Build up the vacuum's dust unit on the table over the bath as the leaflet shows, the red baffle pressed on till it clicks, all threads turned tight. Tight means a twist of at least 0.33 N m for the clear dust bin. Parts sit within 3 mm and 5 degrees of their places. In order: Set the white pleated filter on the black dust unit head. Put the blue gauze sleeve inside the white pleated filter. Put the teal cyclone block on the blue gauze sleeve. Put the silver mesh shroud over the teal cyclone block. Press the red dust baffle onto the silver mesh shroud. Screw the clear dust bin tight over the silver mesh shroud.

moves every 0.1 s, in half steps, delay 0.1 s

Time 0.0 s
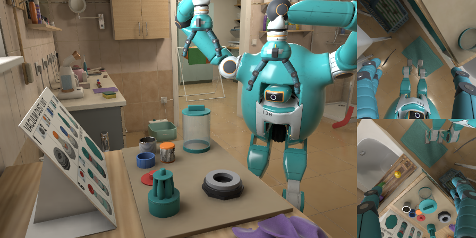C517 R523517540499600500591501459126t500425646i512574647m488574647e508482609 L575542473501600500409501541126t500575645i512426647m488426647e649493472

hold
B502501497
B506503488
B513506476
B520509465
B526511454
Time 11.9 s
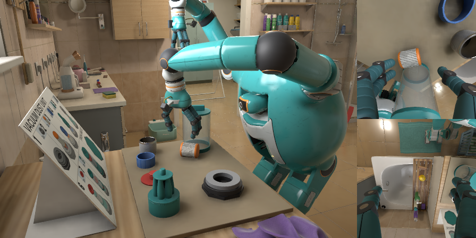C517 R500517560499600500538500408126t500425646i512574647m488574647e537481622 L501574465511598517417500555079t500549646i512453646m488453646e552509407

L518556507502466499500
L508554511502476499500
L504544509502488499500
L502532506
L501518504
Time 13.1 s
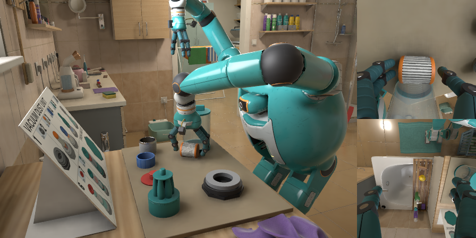C517 R500517560499600500538501408126t500425646i512574647m488574647e537481622 L506591467507598521406500533079t500549646i512453646m488453646e553515403

Li500505500m500505500
Lt500496500i500505500m500505500
Lt500496500i500505500m500505500
Lt500496500i500505500m500505500
Lt500495500i500505500m500505500
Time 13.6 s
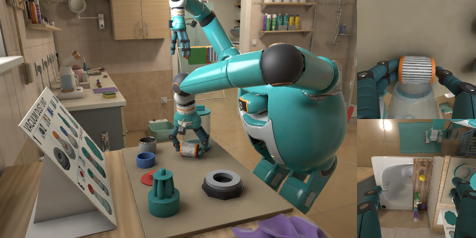C517 R500517560499600500538501408126t500425646i512574647m488574647e537481622 L506591467507598521406500533062t500540646i512461646m488462646e553515403

Lt500495500i500505500m500505500
Lt500495500i500505500m500505500
Lt500495500i500505500m500505500
Lt500496499i500502500m500502500
Lt500490498i500506499m500506499
Lt500484496i500511498m500511498
Lt500483496i500513497m500513497
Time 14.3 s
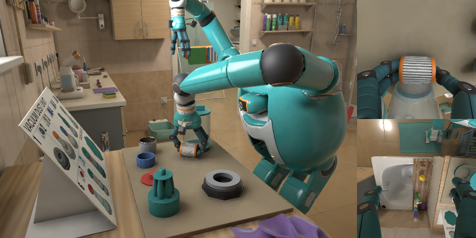C517 R500517560499600500538501408126t500425646i512574647m488574647e537481622 L506591467507598521406500533052t500536646i512466647m488466647e553515403

L498494497500502500500t500483496i500514497m500514497
L492488493500506500500
L486486491500518500500t500483496
L482488489500530500500
L479492488498536501500
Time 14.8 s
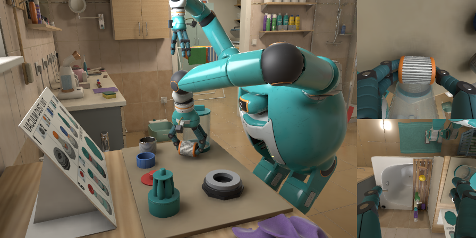C517 R500517560499600500538501408126t500425646i512574647m488574647e537481622 L505589466508598520408500539051t500534645i512467646m488467646e553515403

L477494490498538501500
L476498491500538500500
L476500488500536500500e483502518
L476506488500536500500
L478508491498536501500
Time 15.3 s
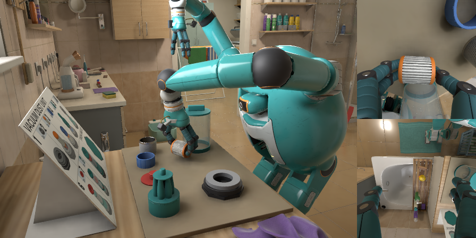C517 R500517560499600500538501408126t500425646i512574647m488574647e537481621 L499587463514597517424500565051t500534645i512467646m488467646e548517407

L482510496498532501500
L488514497500526500500
L493512498500516500500
L499508498
L500504500498502501500
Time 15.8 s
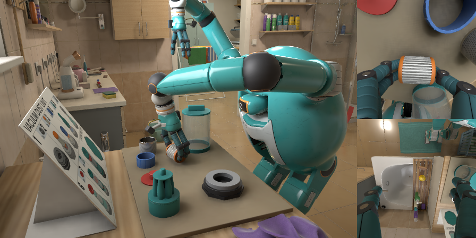C517 R500517560499600500538501408126t500425646i512574647m488574647e537482621 L495590461519598512447500585051t500534645i512467646m488467646e544520411

hold
L500500500500500500500
hold
Lt500487497i500510498m500510498
Lt500496500i500504500m500504500
Lt500501500i500499500m500499500
